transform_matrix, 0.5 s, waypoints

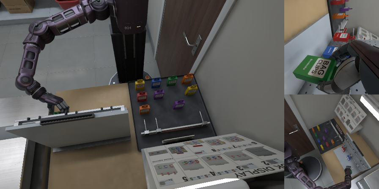R 530 -442 1012, 67 -3 -74, 4 100 0, 48, tips 13 9 105, 18 70 106, 4 70 105, -10 64 102, -23 65 92. Base. Camera 881 -136 1768, -44 13 -89, 21 98 4
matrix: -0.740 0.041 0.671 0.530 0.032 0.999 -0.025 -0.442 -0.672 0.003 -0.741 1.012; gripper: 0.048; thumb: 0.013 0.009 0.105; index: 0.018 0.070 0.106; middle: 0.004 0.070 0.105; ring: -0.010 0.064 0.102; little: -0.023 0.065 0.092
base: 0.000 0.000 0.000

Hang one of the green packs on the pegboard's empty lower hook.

matrix: -0.737 0.023 0.676 0.547 0.012 1.000 -0.021 -0.443 -0.676 -0.007 -0.737 1.014; gripper: 0.033; thumb: 0.014 0.030 0.102; index: 0.017 0.058 0.104; middle: 0.003 0.061 0.104
